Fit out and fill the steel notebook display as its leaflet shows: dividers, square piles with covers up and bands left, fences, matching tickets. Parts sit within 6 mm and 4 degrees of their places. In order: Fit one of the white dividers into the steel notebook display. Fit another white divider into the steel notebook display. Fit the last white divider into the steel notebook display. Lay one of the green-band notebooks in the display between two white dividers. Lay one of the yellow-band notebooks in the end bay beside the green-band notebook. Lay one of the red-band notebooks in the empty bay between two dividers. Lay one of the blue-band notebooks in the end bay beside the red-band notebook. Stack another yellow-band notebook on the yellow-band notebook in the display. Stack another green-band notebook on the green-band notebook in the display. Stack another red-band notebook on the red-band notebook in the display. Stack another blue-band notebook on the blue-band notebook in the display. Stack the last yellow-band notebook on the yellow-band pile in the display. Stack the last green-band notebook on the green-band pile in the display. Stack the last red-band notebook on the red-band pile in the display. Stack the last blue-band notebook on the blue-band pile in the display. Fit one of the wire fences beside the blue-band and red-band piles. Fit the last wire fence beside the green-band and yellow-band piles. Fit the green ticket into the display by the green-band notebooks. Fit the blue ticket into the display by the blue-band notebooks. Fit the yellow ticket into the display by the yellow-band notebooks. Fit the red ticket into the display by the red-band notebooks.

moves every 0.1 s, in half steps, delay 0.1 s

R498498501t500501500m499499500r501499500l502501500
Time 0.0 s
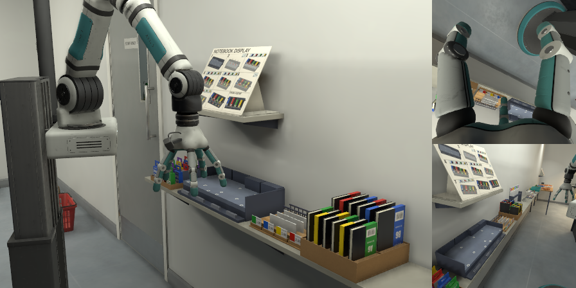C511 R482577538500600500479500598158t500410647i585472647m553573647r447573647l415472647e424443583

Rt500503500m497495501r503495501l505502501
Rt500526507m490486505r510486505l516505505
Rt500527507m490486505r510486505l516505505
Rt500527505m490486504r510486504l516505504
Rt500517502m490486503r510486503l517505503
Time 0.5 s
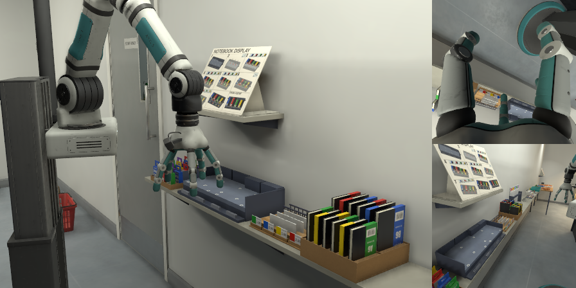C511 R482577538500600500479500598134t500430652i585472647m545562650r455562650l426476650e424443583

Rt500512500m490486502r510486502l517505502
Rt500509499m490486501r510486501l517506501
Rt500507498m491488500r509488500l517506500
Rt500507498m493491499r507491499l516506499
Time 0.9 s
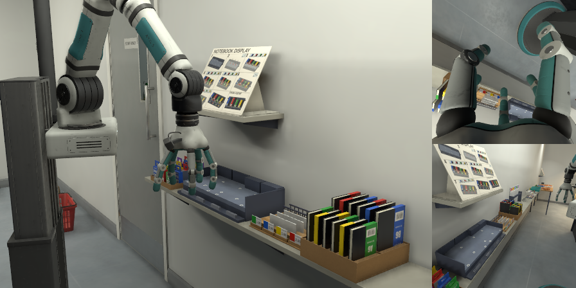C511 R482577538500600500479500598095t500449654i585472647m534546653r466546653l446482653e424443583

Rt500509497m495493499r505493499l516505498
Rt500510496m496495498r504495498l516505497
Rt500510495m497496498r503496498l516505496
Rm497496498r503496498l516505495
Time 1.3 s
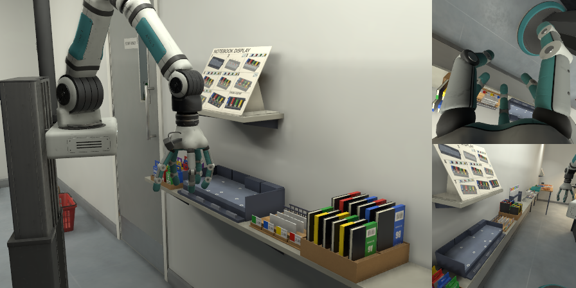C511 R482577538500600500479500598071t500459650i585472647m527537652r473537652l465489652e424443583

Rm497496498r503496498l515505494
Rm497496498r503496498l515505494
R496498501m497496497r503496497l514505492
Rm498497497r502497497l514504492
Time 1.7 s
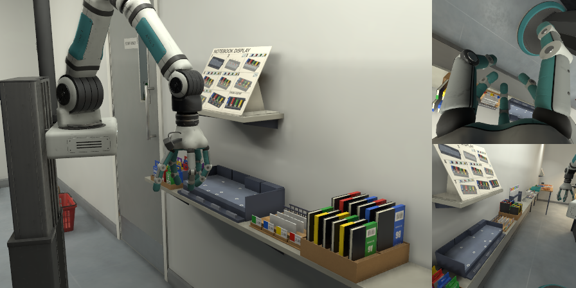C511 R482577538500600500479500598059t500466647i585472647m523532650r477532650l483494645e424443583

R498498501m498498498r502498498l513504491
Rl513504490
Rl512504490
Ri499500499l511504489
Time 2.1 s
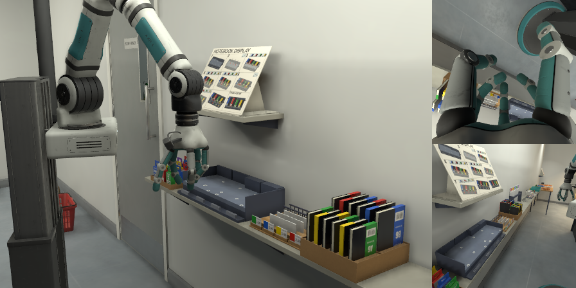C511 R482576538500600500479500598054t500466646i585472647m520529647r480529647l499500635e424443583

Ri486505505l511504489
Ri484505505l510503488
Ri484505504l509503488
Ri483505503l508503487
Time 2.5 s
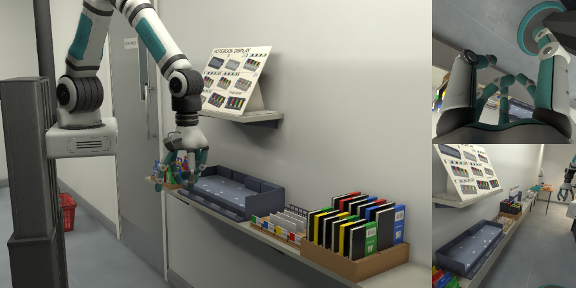C511 R482576538500600500479500598054t500466646i576475650m520529647r480529647l512504622e424443583

Ri483506502l506502488
Ri483506501l504501490
Ri483506500l502500492
Ri483505499l501500493
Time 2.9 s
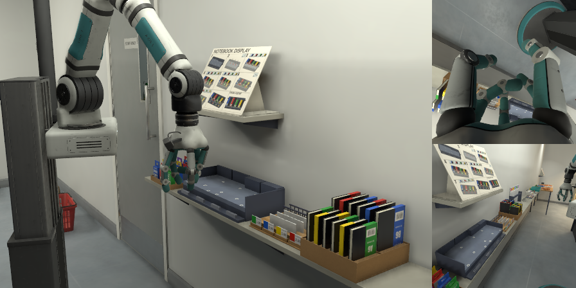C511 R482576538500600500479500598054t500466646i556482653m520529647r480529647l520507608e424443583

Ri484505498l500500494
Ri484505497l500500494
Ri484505496l500500494
Ri485505495l500500494
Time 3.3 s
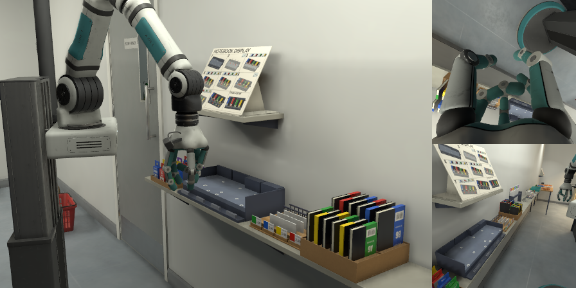C511 R482576538500600500479500598054t500466646i537488651m520529647r480529647l521507600e424443583

Ri485505494l499500495 B500499501
Ri485505494 B503494505
Ri486505493 B509485511
Ri486505492 B515475519
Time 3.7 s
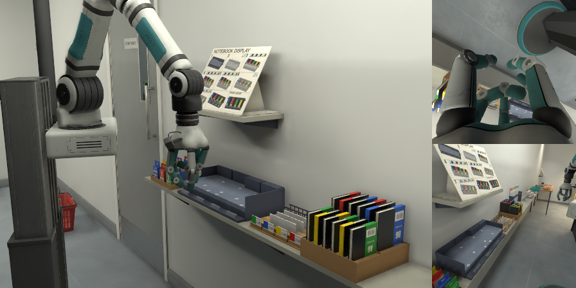C511 R482576538500600500479500598054t500466646i521493646m520529647r480529647l520507594e425443582

Ri487504491 B520466527
Ri487504491 B524458533
Ri488504490 B528452538
Ri489504489 B531448541
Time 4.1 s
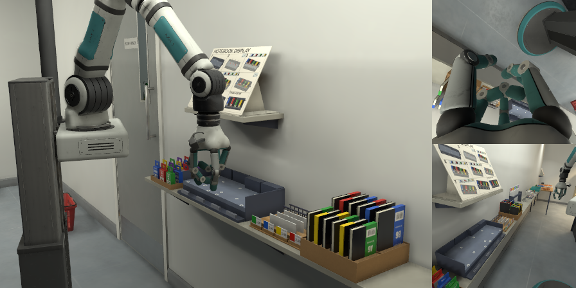C511 R499576534500600500471500596054t500466646i503499635m520529647r480529647l520507593e438443574

Ri489503489 B533446543
Ri490503488 B533445544
Ri491503489 B533446544
Ri493503490 B531449542
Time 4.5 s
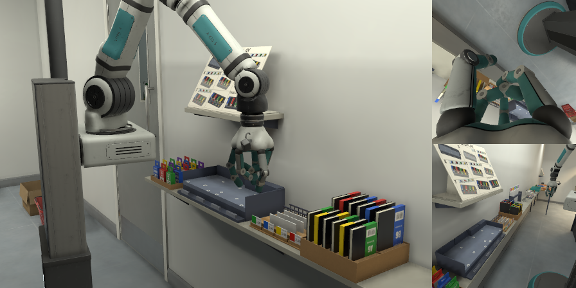C511 R527576530500600500459500591054t500466646i490503622m520529647r480529647l520507593e461443562

B528453538
B524459533
Ri496501495 B519466527
B514475519
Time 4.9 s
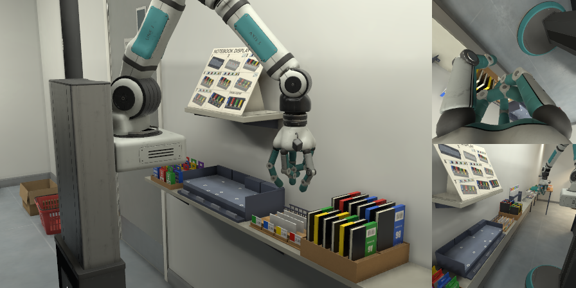C511 R552577530500600500448500586054t500466646i487505618m520529647r480529647l520507591e482443555

B509485512
hold
hold
hold
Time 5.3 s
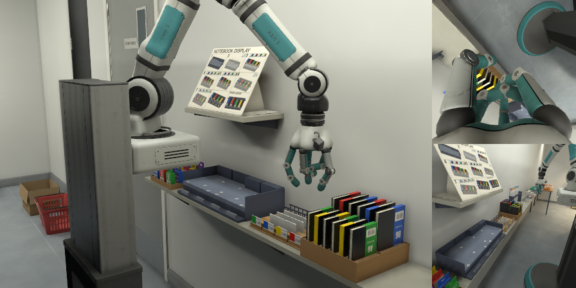C511 R560577531500600500445500583054t500466646i487504618m520529647r480529647l520507591e489443553

hold
hold
hold
hold
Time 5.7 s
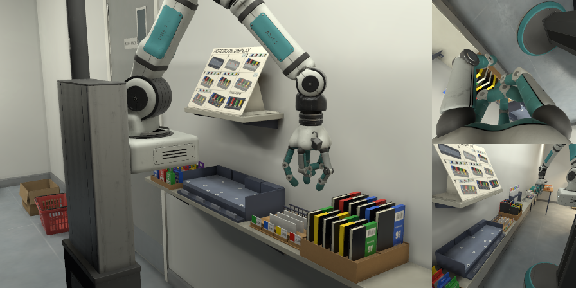C511 R560576532500600500445500583054t500466646i487504618m520529647r480529647l520507591e489443553

hold
R502490535498516499500
R506482573494532500500
R505476600491540498500
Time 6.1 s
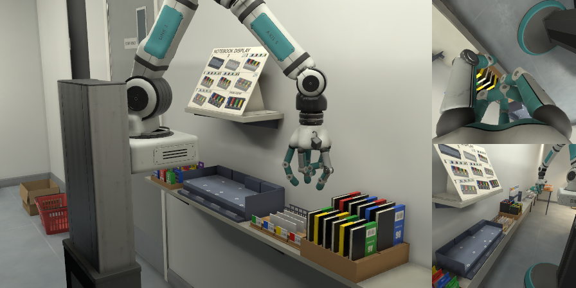C511 R560576534500600499449501586054t500466646i487504618m520529647r480529647l520507591e489443554

R505474613491546496500
R504472617490550494500
R504470617491550490500
R501470616492548488500
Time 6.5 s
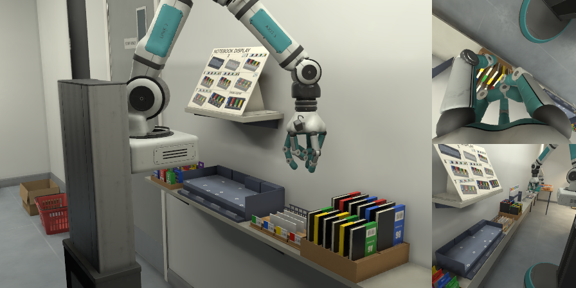C511 R562570558501600491481509598054t500466646i486504618m520529647r480529647l520507591e485440564

R499472615494548485500
R499472615495550483500
R497470613497550480500
R495470614498548478500
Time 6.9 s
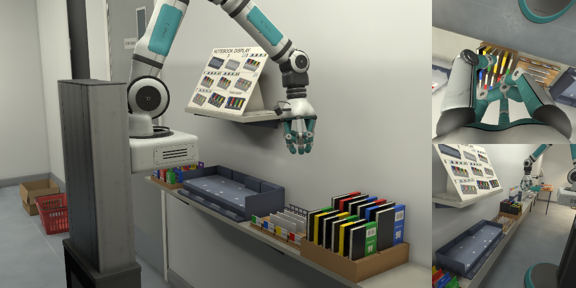C511 R562564584508598483519515597054t500466646i486504618m520529647r480529647l520507591e481439572

R493470614499546475500
R490472613500546471500
R490472611501546468500
R488470611505546467500
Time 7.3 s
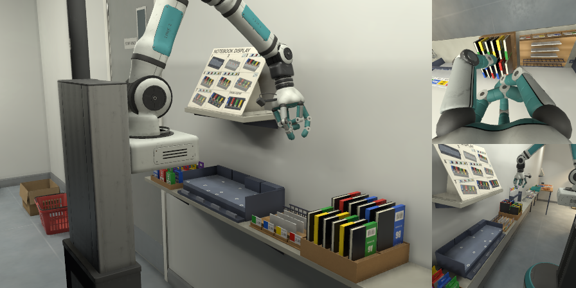C511 R562558609520595476554510584054t500466646i486504618m520529647r480529647l520507591e478440580

R485470610509544464500
R485474596509538466500
R488480576506530471500
R492488540504518484500
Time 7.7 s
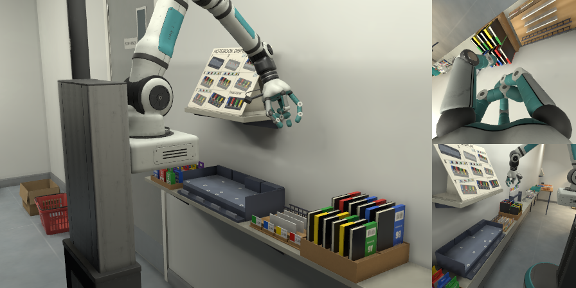C511 R559551634535589471578490562054t500466646i486504618m520529647r480529647l520507591e477442589

R498494509503506495500
R501498496
hold
hold
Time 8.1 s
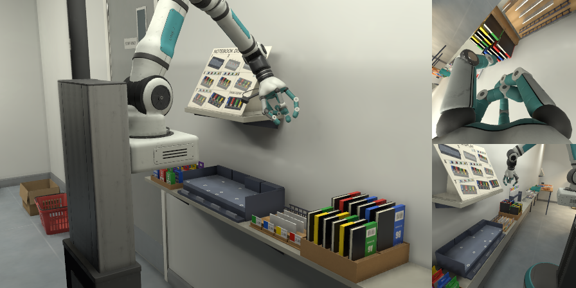C511 R559550639539587469582483555054t500466646i486504618m520529647r480529647l520507591e477443592

hold
R499498496
R500498494
hold
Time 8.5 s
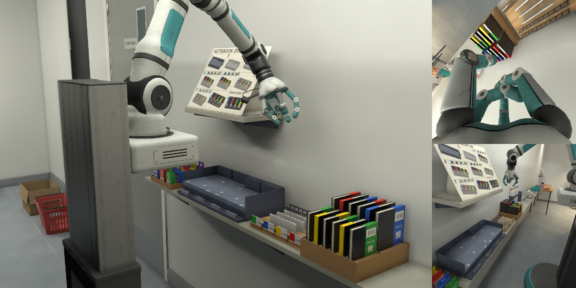C511 R559550639539587469582483555054t500466646i486504618m520529647r480529647l520507591e477443592

hold
hold
R499500496
R499506496e500508500
R499514496e500516500
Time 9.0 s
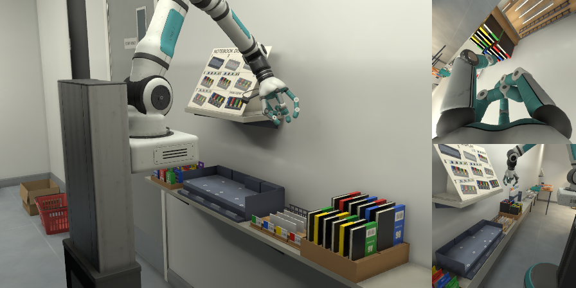C511 R559550639539587469582483555054t500466646i486504618m520529647r480529647l520507591e477443592

R499522496e500524500
R499528496e500532500
R499536496e500538500
R499542496e502542501
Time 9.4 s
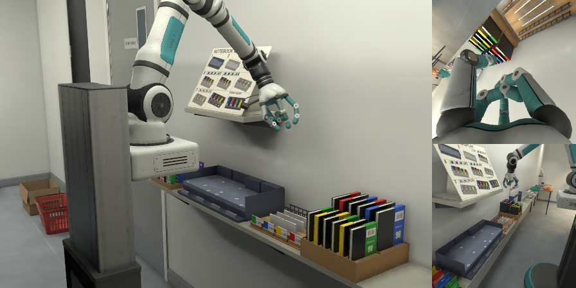C511 R559556639539587469582483555054t500466646i486504618m520529647r480529647l520507591e477448592

R499550498e504544505
R501548498e503544503
R501542496e501542502
R499538496e500540500
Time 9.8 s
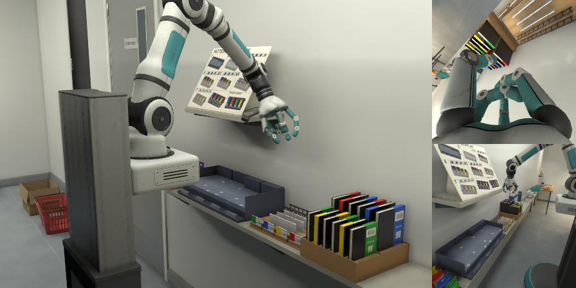C511 R559567639539587469582483555054t500466646i486504618m520529647r480529647l520507591e478457593

R499538496e500540500
R499536498e500540500
R499536498e500540500
R499536496e500540500
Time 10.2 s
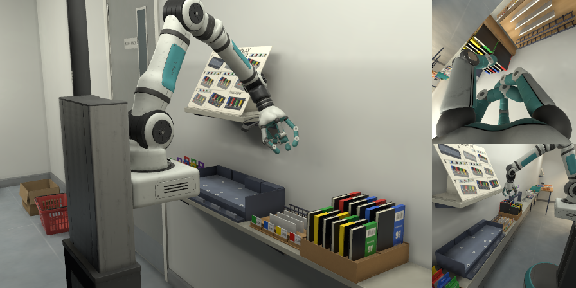C511 R559576639539587469582483555054t500466646i486504618m520529647r480529647l520507591e478466593

R499538496e500540500
R499538496e500540500
R499538498e500540500
R499540498e500540500
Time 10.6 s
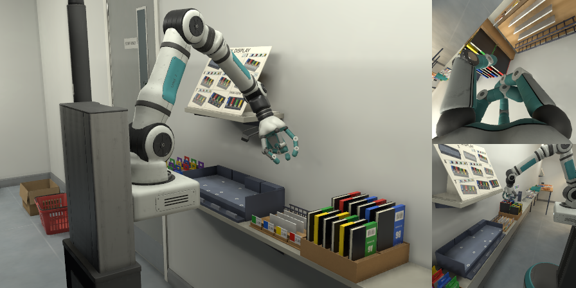C511 R559584639539587469582483555054t500466646i486504618m520529647r480529647l520507591e478475593

R499538496e500540500
R499536496e500540500
R499538498e500540500
R499538498e500540500
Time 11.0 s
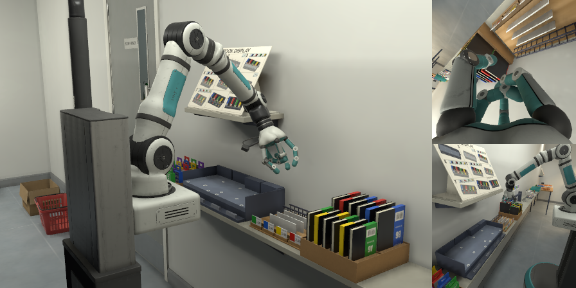C511 R559594639539587469582483555054t500466646i486504618m520529647r480529647l520507591e478484593

R499540496e500540500
R499538496e500540500
R499538498e500540500
R499538498e500540500
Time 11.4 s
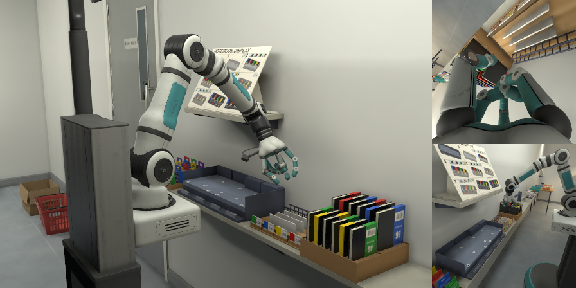C511 R559603639539587469582483555054t500466646i486504618m520529647r480529647l520507591e478493593

R499538498e500540500
R501536496e500540500
R501536496e500540500
R499538498e500540500
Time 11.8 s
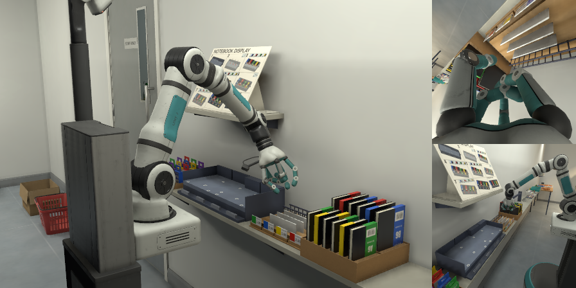C511 R559612639539587469582483555054t500466646i486504618m520529647r480529647l520507591e478502593

R499538498e500540500
R499538498e500540500
R499538496e500540500
R499534496e498540499
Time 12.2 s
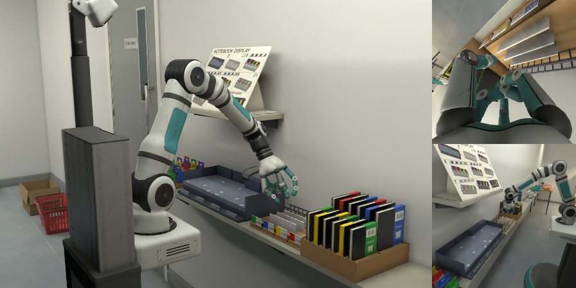C511 R559621639539587469582483555054t500466646i486504618m520529647r480529647l520507591e478511593

R499528498e496538495
R499520498e497528497
R499510498e500516500
hold
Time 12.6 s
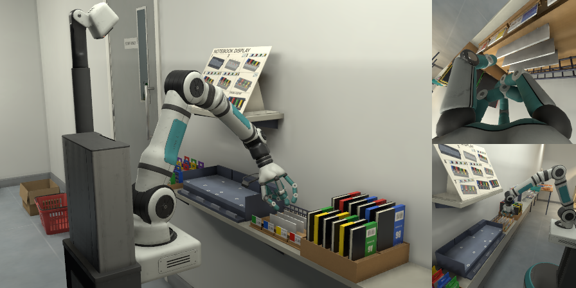C511 R559626639539587469582483555054t500466646i486504618m520529647r480529647l520507591e477519592

hold
Rt500502500
Rt500510500m496494501r504494501
hold
R499500496m496494501r504494501
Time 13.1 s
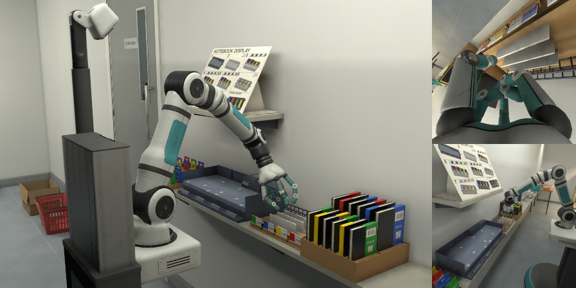C511 R559626639539587469582483555050t500469647i486504618m520528647r480528647l520507591e477519592

Rm496494501r504494501
Rm496494500r504494500
Rm495493499r505493499
Rm495493498r505493498
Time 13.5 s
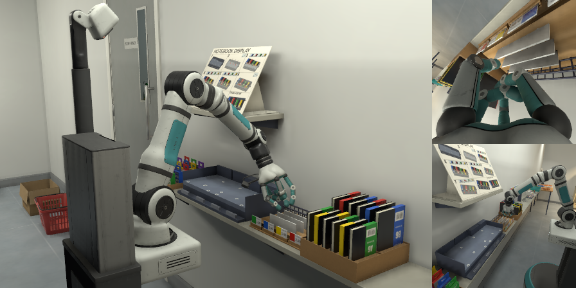C511 R559627639539587469582483555034t500476646i486504618m515521649r485521649l520507591e477519592

hold
hold
R499522496m499498500r501498500
R500544494502500499500
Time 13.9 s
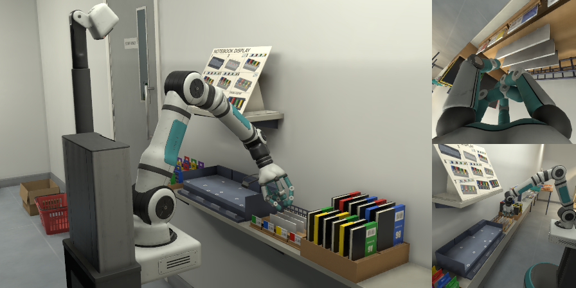C511 R559627639539587469582483555023t500476646i486504618m510514647r490514647l520507591e477519592

R501548496
R501538496t500501500
R499530496t500503498
R499526496
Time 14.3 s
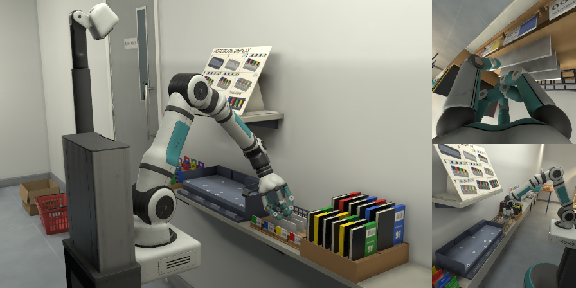C511 R559636638539587470582483555022t500476646i486504618m510513647r490513647l520507591e480522595

R499524498
R499522498t500502498
R499512498
hold
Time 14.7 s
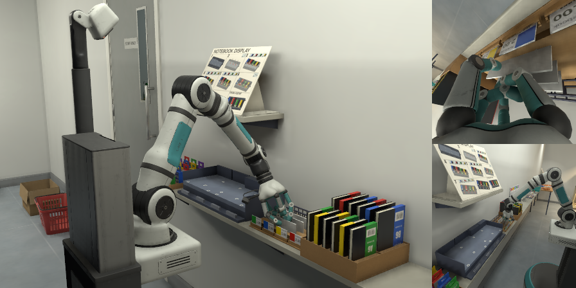C511 R559642638539587470582483555020t500479644i486504618m510513647r490513647l520507591e482523598

R499498496
R499498496500502500500
hold
hold
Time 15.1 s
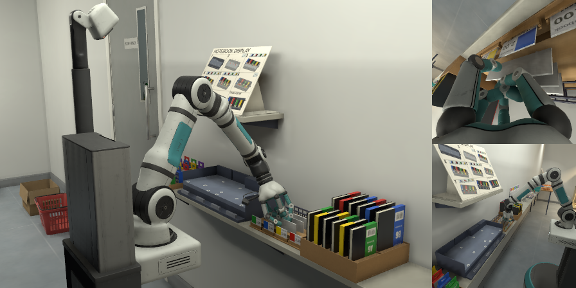C511 R559642638539587470582483555019t500480643i486504618m510513647r490513647l520507591e482523598

Rt500503503m498497500r502497500
Rm496495498r504495498
Rt500503502m496495497r504495497
Rt500505501m495494496r505494496
